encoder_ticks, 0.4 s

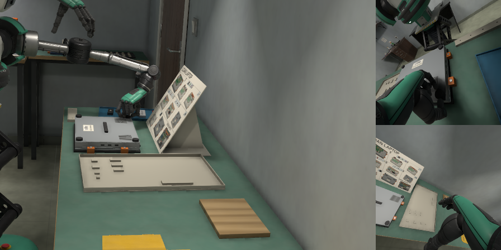R joints 8 136 40 108 121 -73 43, 438 -196 443, 0 0 -100, 100 0 0, 96, tips 15 -12 123, 21 106 124, 4 106 125, -13 107 122, -28 104 102. L joints 93 30 -98 38 122 -105 -134, 554 277 41, 0 0 -100, 79 62 0, 15, tips 18 -26 107, 17 -66 108, 6 -45 62, -10 -43 56, -22 -42 51. Torso joints 214. Base. Camera 895 -1898 658, -4 96 -27, 99 6 8
2134,3597,2507,3271,3429,1216,2538,96,15,-12,123,21,106,124,4,106,125,-13,107,122,-28,104,102,3106,2392,935,2477,3435,853,528,15,18,-26,107,17,-66,108,6,-45,62,-10,-43,56,-22,-42,51,214,0,0,2048

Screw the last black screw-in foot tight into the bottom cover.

2135,3596,2506,3272,3429,1216,2537,96,15,-12,123,21,106,124,4,106,125,-13,107,122,-28,104,102,3098,2657,966,2824,3502,1231,1077,16,17,-25,106,18,-68,108,6,-45,70,-10,-42,61,-22,-40,55,213,0,0,2048
